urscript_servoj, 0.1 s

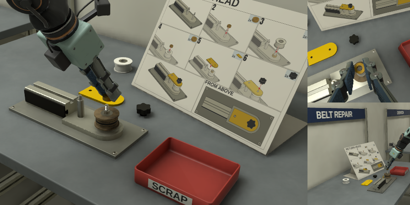R joints 94 -16 79 135 53 22 -49, 483 -52 115, 55 -6 -84, -11 -99 0, 22. Torso joints 285. Camera -69 -547 504, 72 49 -49, 58 -81 5
servoj([1.6330, -0.2798, 1.3844, 2.3490, 0.9335, 0.3876, -0.8614])
rq_move(214)
set_torso([0.285])

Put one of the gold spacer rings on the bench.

servoj([1.8584, -0.2596, 1.5826, 2.2882, 0.8907, 0.3794, -0.8231])
rq_move(255)
